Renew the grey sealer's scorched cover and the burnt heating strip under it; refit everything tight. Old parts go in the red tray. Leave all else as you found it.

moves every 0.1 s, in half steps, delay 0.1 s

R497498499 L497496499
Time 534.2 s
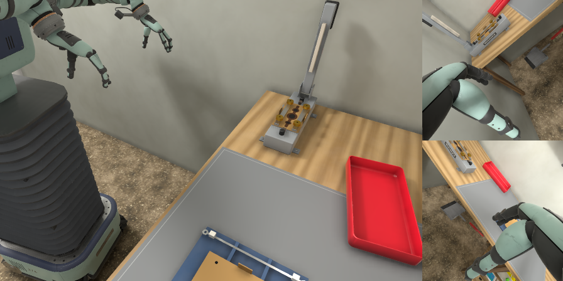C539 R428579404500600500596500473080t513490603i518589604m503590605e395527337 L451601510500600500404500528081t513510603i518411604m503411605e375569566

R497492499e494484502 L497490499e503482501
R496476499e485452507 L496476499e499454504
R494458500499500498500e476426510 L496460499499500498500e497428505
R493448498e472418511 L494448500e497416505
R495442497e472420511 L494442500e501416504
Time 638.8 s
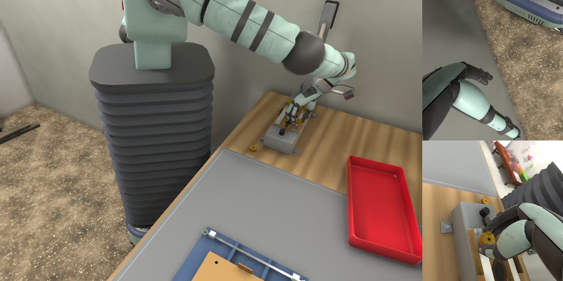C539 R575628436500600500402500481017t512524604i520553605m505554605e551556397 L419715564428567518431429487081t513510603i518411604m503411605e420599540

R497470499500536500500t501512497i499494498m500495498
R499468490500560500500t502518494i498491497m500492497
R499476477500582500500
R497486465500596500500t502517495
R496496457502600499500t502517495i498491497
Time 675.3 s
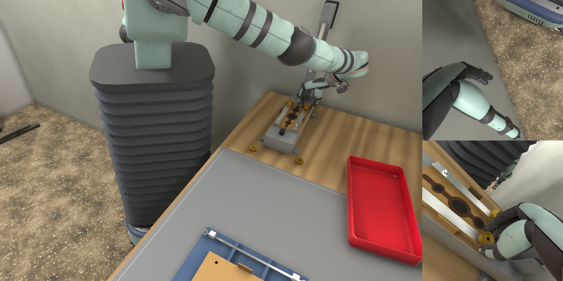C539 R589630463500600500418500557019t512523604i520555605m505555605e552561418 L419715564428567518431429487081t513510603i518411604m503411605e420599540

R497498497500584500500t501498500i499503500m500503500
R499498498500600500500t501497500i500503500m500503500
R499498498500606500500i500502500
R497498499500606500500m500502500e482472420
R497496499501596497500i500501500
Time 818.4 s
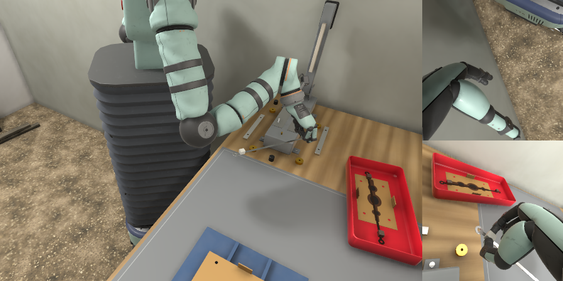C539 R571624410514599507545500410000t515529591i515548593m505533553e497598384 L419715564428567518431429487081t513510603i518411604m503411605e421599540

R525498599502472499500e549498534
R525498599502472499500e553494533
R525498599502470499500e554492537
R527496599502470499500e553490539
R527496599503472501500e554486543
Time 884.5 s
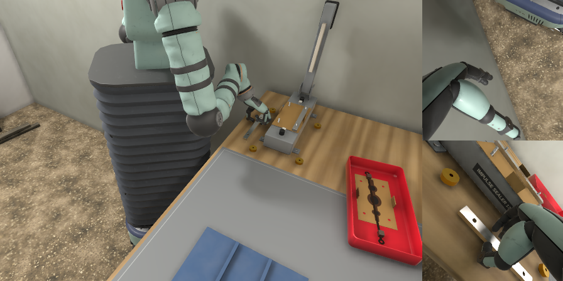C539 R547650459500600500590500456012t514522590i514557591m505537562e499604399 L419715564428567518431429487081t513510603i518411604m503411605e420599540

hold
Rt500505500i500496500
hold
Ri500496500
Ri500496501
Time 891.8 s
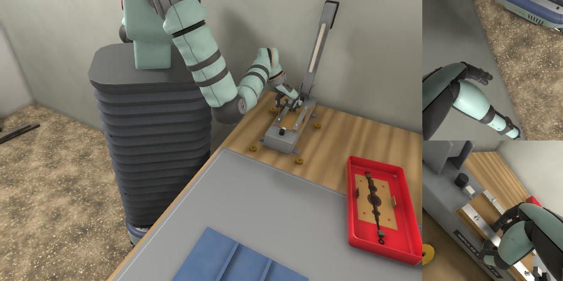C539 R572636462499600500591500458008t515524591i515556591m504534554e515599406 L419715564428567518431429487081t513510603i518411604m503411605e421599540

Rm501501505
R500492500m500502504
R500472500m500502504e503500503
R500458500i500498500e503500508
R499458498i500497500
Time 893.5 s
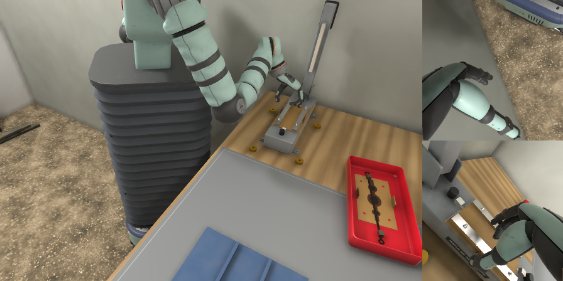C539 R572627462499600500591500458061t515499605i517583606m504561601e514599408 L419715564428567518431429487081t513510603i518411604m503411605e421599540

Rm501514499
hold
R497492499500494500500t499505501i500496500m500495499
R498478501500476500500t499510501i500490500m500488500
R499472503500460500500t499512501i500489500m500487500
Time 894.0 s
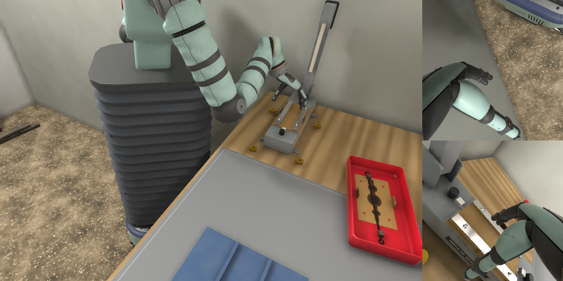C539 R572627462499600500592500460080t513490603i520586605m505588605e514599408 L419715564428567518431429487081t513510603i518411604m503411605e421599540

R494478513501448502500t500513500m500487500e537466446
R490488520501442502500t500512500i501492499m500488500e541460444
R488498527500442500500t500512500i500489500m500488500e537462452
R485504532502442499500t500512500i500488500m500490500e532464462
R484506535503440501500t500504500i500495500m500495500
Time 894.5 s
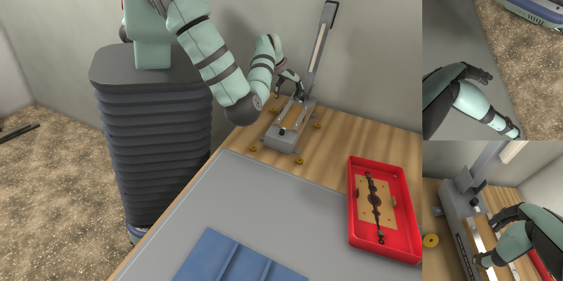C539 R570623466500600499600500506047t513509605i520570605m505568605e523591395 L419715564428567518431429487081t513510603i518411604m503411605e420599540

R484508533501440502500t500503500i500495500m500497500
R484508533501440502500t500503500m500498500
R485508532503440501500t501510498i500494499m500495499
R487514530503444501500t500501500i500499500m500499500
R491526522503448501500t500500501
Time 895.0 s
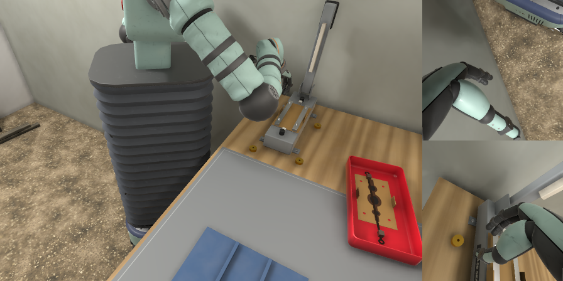C539 R565626476500600499581501559030t513518604i520561605m505561605e530582389 L419715564428567518431429487081t513510603i518411604m503411605e420599540

R494542515503454501500t500497501
R498550507502462499500
R498546501502472499500
R499534498501482502500
R499516498501492502500
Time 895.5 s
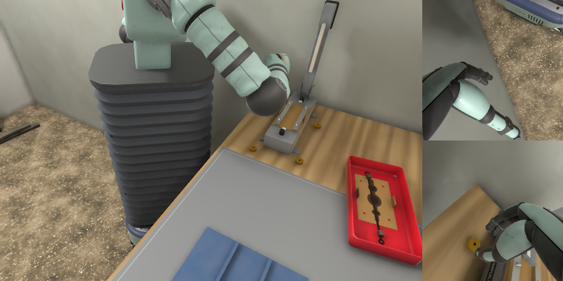C539 R564637479500600500552500585031t513517605i520561605m505561605e534579389 L419715564428567518431429487081t513510603i518411604m503411605e420599540

R500502500500498500500
hold
hold
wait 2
R496496501
hold
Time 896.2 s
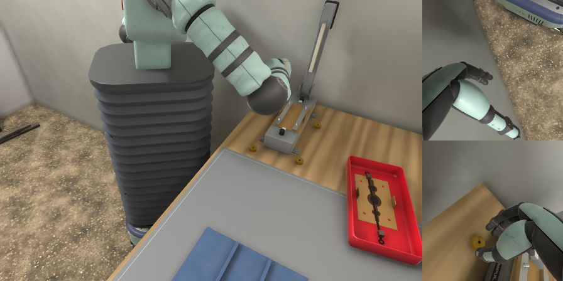C539 R564639479500600500549500587031t513517605i520561605m505561605e534579390 L419715564428567518431429487081t513510603i518411604m503411605e420599540

hold
hold
R499514498
R501530497
R502530499
R500524500
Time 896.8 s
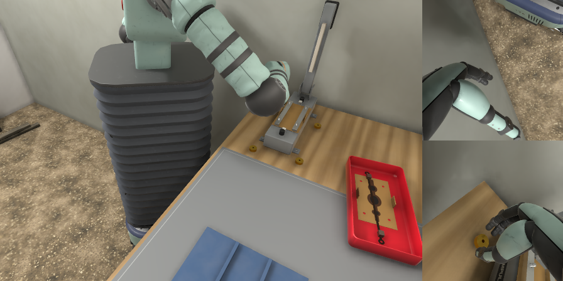C539 R564643479500600500549500587031t513517605i520561605m505561605e533580390 L419715564428567518431429487081t513510603i518411604m503411605e420599540

R497514499
hold
hold
R500496500
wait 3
R502496499
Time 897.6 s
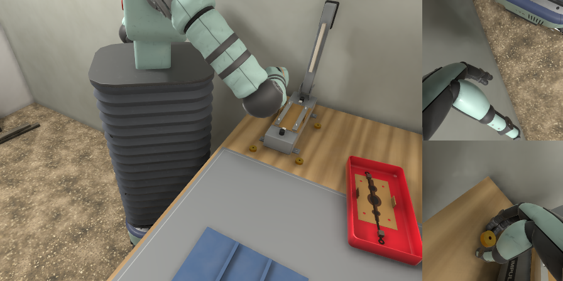C539 R564646479500600500549500587031t513517605i520561605m505561605e532582391 L419715564428567518431429487081t513510603i518411604m503411605e420599540

hold
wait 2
Rt500506500i500495500m500496500
hold
Rt500506500i500495500m500495500
Rt500504500i500495500m500495500
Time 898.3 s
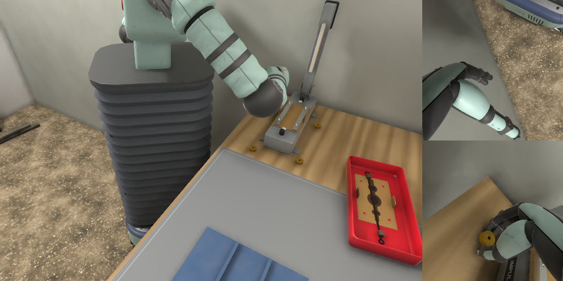C539 R564646479500600500549500587024t513521605i520558605m505558605e532581391 L419715564428567518431429487081t513510603i518411604m503411605e420599540

Rt500505498i500497499m500498499
Rt501512496i499495498m500496498
Rt501519493i499493497m500493497
Ri499492498
R498484501500494500500t501516495i499491498m500492497
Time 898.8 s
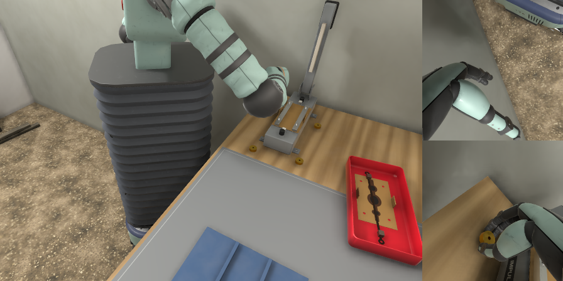C539 R564646479500600500549500587018t513525604i520555605m505556605e532581391 L419715564428567518431429487081t513510603i518411604m503411605e420599540

R498462501500484500500e528464491
R500440500500472500500
R502420499500460500500m499492497
R504418494500446500500
R509432491499434503500e547414501
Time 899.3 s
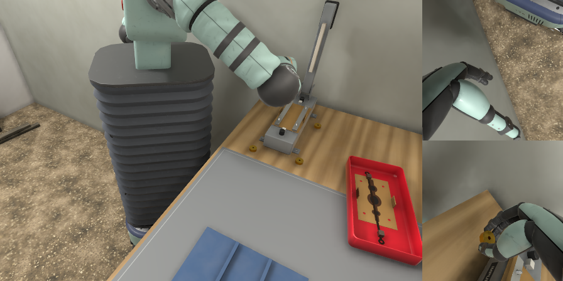C539 R564635479501600500531500595017t513525604i520555605m506556605e541570389 L419715564428567518431429487081t513510603i518411604m503411605e420599539

R520454485499426503500
R527476480501414502500
R528488478503408501500
R528492478503404501500
R528496478500404500500
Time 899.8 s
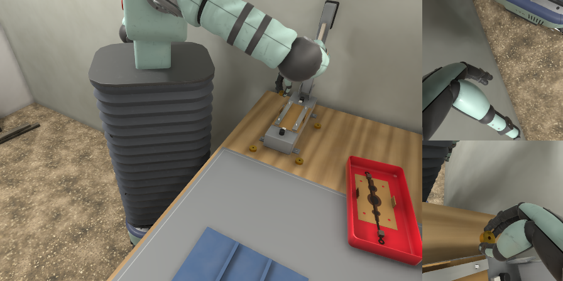C539 R570625475500600500459501591017t513525604i520555605m505555605e549558394 L419715564428567518431429487081t513510603i518411604m503411605e421599540

R529496480500408500500
R522500484500422500500
R511510490498444501500
R503512495498466501500
hold
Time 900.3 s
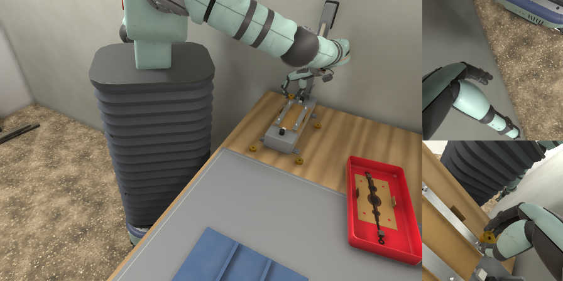C539 R577626470500600500408499539017t513525604i520555605m505555605e553559414 L419715564428567518431429488081t513510603i518411604m503411605e421599540

R499498496499496498500
hold
R497498499
R498500501t503524490i498487495m500488495
R499502503t504529487i497484494m500485493
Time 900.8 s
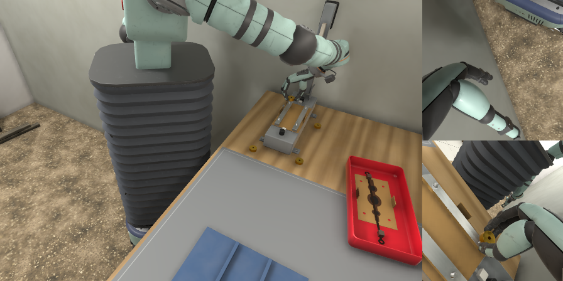C539 R577627469500600500405500533017t513525604i520555605m505555605e553559416 L419715564428567518431429487081t513510603i518411604m503411605e421599540

R498502501t504530486i497483493
R498502501i497483494
R497504499t503529487i498484494m499486494
R499504498t503527488i498485495m499487495
R499502498t503525489i498486495m499488495
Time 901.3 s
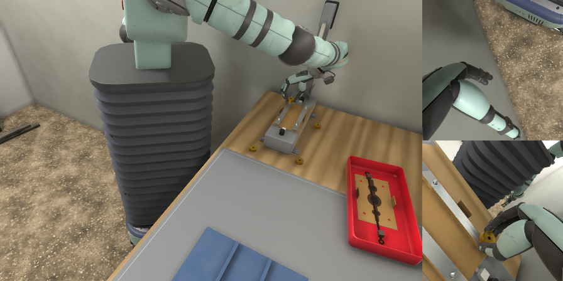C539 R577628470500600500405500533016t513526604i520554605m505555604e552560417 L419715564428567518431429487081t513510603i518411604m503411605e421599540

R497502499t502523491i498488496m500489496
R498500501500504500500t502520492m500490496
R496496501500512500500t501519493i499489496m500491496
R496496499500528500500t501518494i499489497m500491497
R497496499500548500500i498490497m500492497
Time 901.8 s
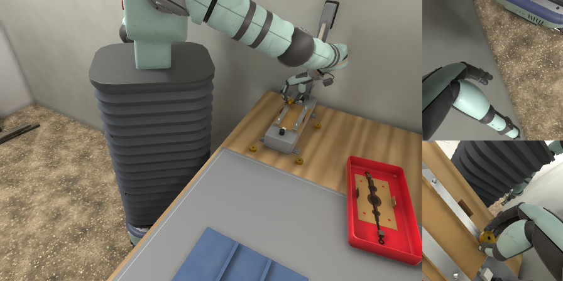C539 R577630470500600500408500539016t513525604i520554605m505554604e552561414 L419715564428567518431429487081t513510603i518411604m503411605e421599540

R497496499499570498500i498491497e492498427
R497496499499592498500t502518494m500493497
R497496499502606499500t502517494i498492497
R499498498502610499500
R499498498502606499500t502519494i498491497m500492497
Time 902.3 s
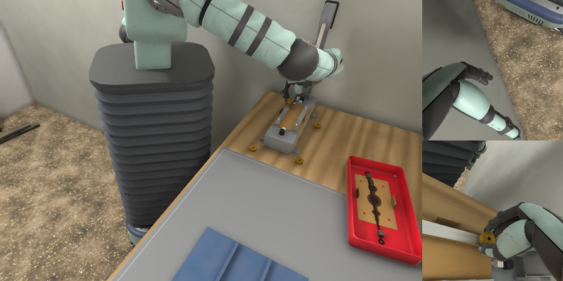C539 R576630470500600499454501589017t513525604i520554605m505554605e549561396 L419715564428567518431429487081t513510603i518411604m503411605e420599540

R500496500502596499500t502523491i498488496m500490495
R498498501500590500500t503526489i498485495m500488495e487492468
R498498501500590500500
R498498501502594499500t503526489
R500498500501600497500t503525490i498487496
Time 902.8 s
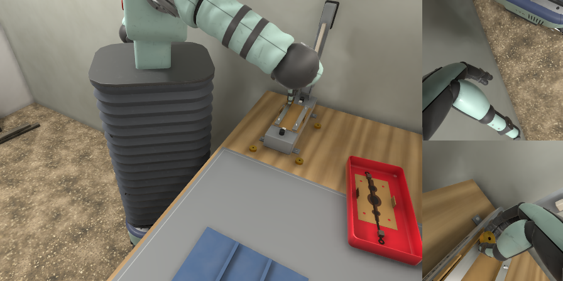C539 R576630470499600499543501590016t513525604i519554605m505555604e544560384 L419715564428567518431429487081t513510603i518411604m503411605e421599540

R500496500499608498500
R500496500499612498500t503522492i499488496m500490496
R502498499497612499500t503520492i499489496m500491496
R502498499497610499500t502518494i499490497m500492497
R501498497497610499500t502517494i498492497m500493497
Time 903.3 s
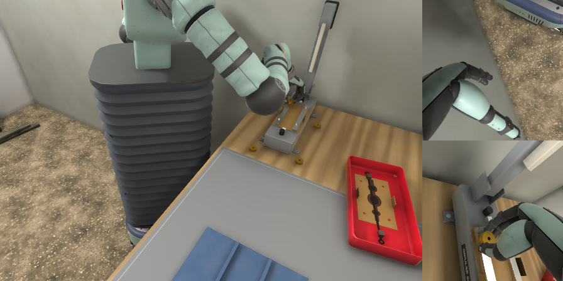C539 R576629470499600501599501513016t512525604i520554605m505554604e533583394 L419715564428567518431429487081t513510603i518411604m503411605e421599540

R499496498496598499500t502517495i498492498e448560616
R499498498496580499500i498493498m500494498
R499498498497550499500t503518494i499492497
Ri499493498
R499498496498504501500
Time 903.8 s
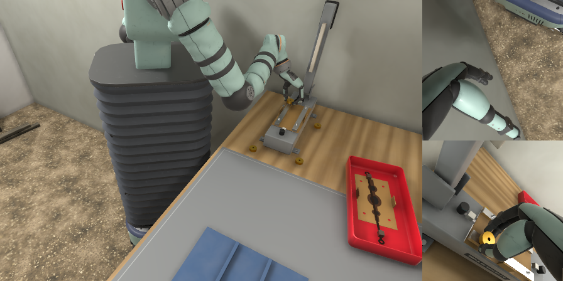C539 R576629470500600501579500438017t512524604i520554605m505555605e520597420 L419715565428567518431429488081t513510603i518411604m503411605e420599540

Rt503519494i498492498m500492497
Rt502518494m500493497
R499496498500494500500t501508498i499496499m500497499
R499496498500486500500t499500500i501500500m500501500
R499498498500468500500t500499500i501501500m500501500
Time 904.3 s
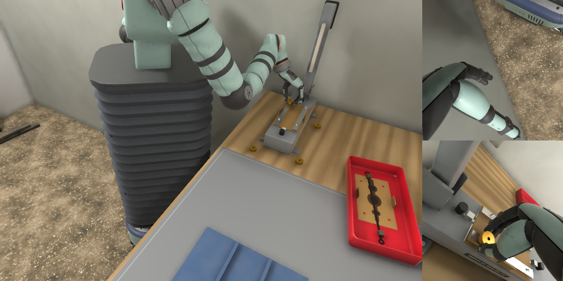C539 R576629470500600500578500438017t513524604i519554605m506554605e520597421 L419715564428567518431429488081t513510603i518411604m503411605e421599540

R499498498500446500500t500498500i500502500m500502500e539472428
R499496498500422500500t500498500i500502500m500502500
R499498498501402502500t499497500i500503500m500503500
R499498496501392502500m500502500e553416394
R499498496501390502500m500501500
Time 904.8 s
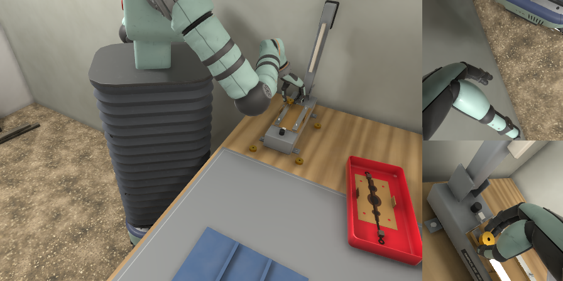C539 R576629470501600500600499491024t513521605i520557605m506558605e530587401 L419715564428567518431429487081t513510603i518411604m503411605e420599540

R497496499501388502500t500499500i500501500
R498496501501388504500m500501500
R499496498501396504500
R500496500503406501500i500501500e550406498
R500496500503414501500
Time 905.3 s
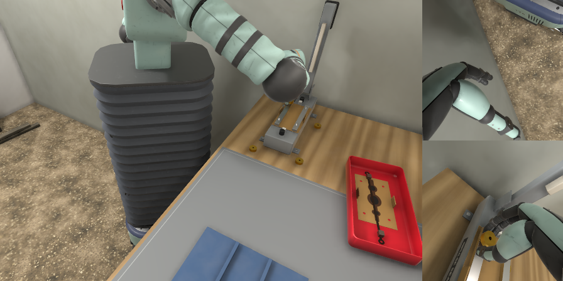C539 R576630470500600499559501581027t513519605i520559605m506559605e542564384 L419715564428567518431429487081t513510603i518411604m503411605e421599540

R506494498501420502500
R508494497500422500500
R503494501503416501500
R496494501503404501500
R496494501503394501500
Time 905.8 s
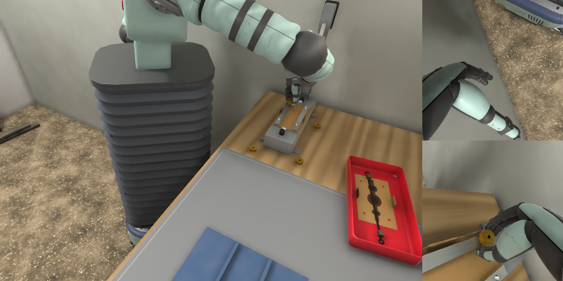C539 R577630470500600499485501599028t513519605i520560605m506560605e549555391 L419715564428567518431429487081t513510603i518411604m503411605e420599540

R499496503500390500500
R499496503500396500500
R499496503498414501500
R498496501497438499500
R497496499497468499500
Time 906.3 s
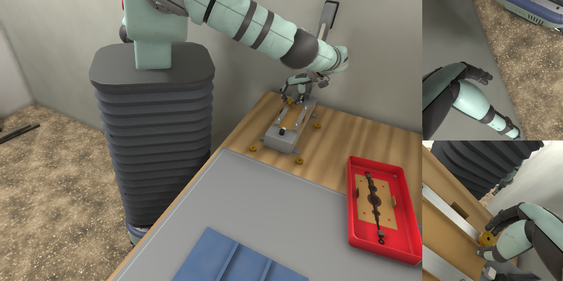C539 R576629470499600501411499545028t513519605i520560605m506560605e552560413 L419715564428567518431429488081t513510603i518411604m503411605e420599539

hold
hold
hold
hold
hold
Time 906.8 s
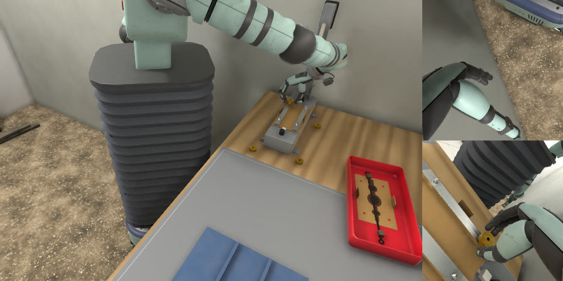C539 R576629470500600500405500532028t513519605i520560605m506560605e553559418 L419715564428567518431429487081t513510603i518411604m503411605e420599540

R497498499
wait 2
R497498499500502500500t500502500i500498500m500499500
R497496499500504500500t500506500i500494500m500495500
R499496498500508500500
R499498498502510499500t500501500m500495500
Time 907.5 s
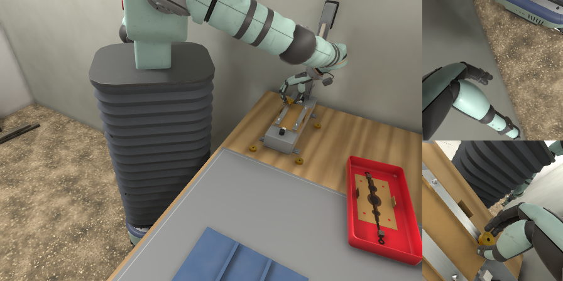C539 R576629470500600500407500536021t513522605i520555606m506556605e553559417 L419715564428567518431429487081t513510603i518411604m503411605e420599540

R497498499502516499500t500505498i499498499m500499499
R497496499499526498500t502517494i498493497m499494497e502494474
R499496498500542500500t503528489i498488496m499490495
R498496501500560500500t505536482i498483493m499484492
R498496501500582500500t506539478i497480492m499481491
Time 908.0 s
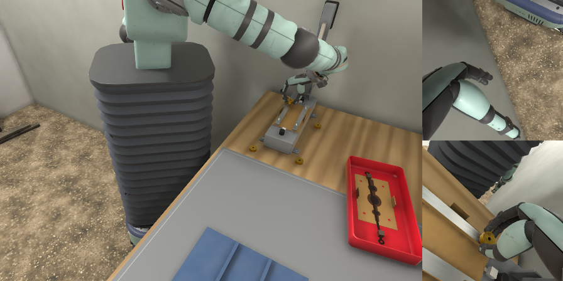C539 R576630470500600500419500559017t512525604i520554605m505555604e552559411 L419715564428567518431429487081t513510603i518411604m503411605e421599540

R497496499500598500500m499482492e483490411
R497496499502604499500t506536480m500483492
R500496500501606497500t505533484i498481493m502486494
R500498500499596498500t504528487i499484494m503488495
R498498501502582499500t502523490i500486495m502490496e496478474
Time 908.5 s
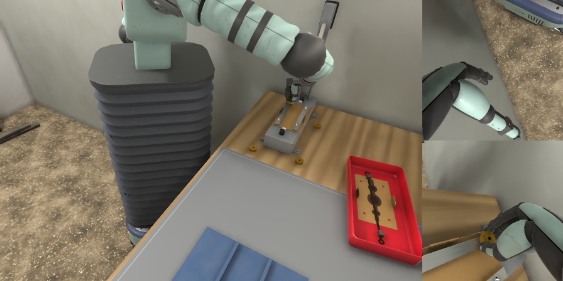C539 R576630470500600499499501600015t513526604i519555605m503554604e549555390 L419715564428567518431429487081t513510603i518411604m503411605e420599539

R494498502503578501500t501517494i499490497m502493497e469540470
R496498501500590500500t501513496i499493498m501495498
R500498500499604498500t504510498i498495499m500495499
R502498499499608498500t506511498m500493498
R501498497499610498500t506516496i498491498m500491497
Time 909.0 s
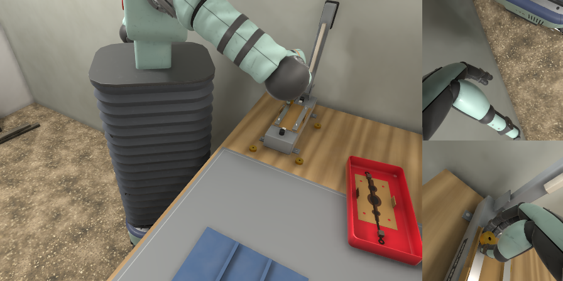C539 R576630470499600500575501567017t510525604i520554605m505556605e541565384 L419715564428567518431429487081t513510603i518411604m503411605e421599540

R501498497497610497500t505516495i498490497
R500498500497610499500t503515495m500492497
R500498500497610499500t502512496i499492497m500494498
R499498498497604499500t502511497i499494498m500496498
R497498499496586499500i499494498m500496498
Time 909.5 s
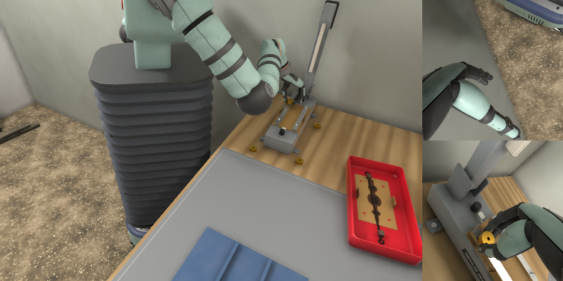C539 R576629470500600502596501471017t512524604i520554605m505555605e530588403 L419715564428567518431429487081t513510603i518411604m503411605e421599540

R497498499496562499500t502514496i498493498m500495498
R497500497496532501500t503516495i498492498m500494498
Rt503517494i498491497m499493497
hold
Rt502518494i498490497m500492497
